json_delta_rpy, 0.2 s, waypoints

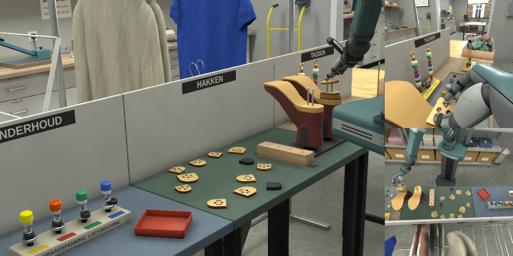R 677 -215 1060, 61 28 -74, 46 -89 4, 15, tips 16 25 124, 16 67 124, 6 43 73. Base. Camera -924 1005 1440, 89 -36 -28, -39 -92 -4

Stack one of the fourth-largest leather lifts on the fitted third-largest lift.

{"arm": {"position": {"x": 0.1, "y": -0.2, "z": 0.4}, "rotation": {"roll": -2.7, "pitch": 8.4, "yaw": 4.1}, "thumb": {"thumb_x": -0.1, "thumb_y": 4.2, "thumb_z": -0.8}, "index": {"index_x": -0.2, "index_y": -4.4, "index_z": -0.8}, "middle": {"middle_x": 0.0, "middle_y": 0.0, "middle_z": 0.3}}}
